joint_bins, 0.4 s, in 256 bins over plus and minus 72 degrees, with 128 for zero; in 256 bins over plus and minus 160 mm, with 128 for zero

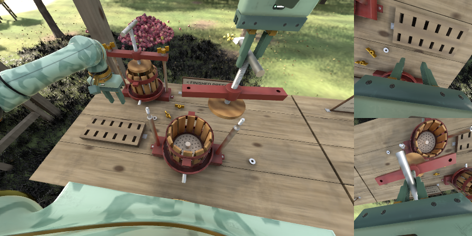R joints 113 27 -76 94 -129 143 15, 448 -114 1208, -1 0 -100, -1 100 0, 18. L joints 74 60 -66 103 120 -118 -99, 472 331 979, 0 -1 -100, -1 100 -1, 42. Torso joints 341. Base. Head 9 54. Camera 139 11 1367, 58 9 -81, 15 -99 0

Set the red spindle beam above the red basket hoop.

131 105 134 123 129 132 146 0 128 128 128 128 128 128 128 97 129 128 128 128 128 128
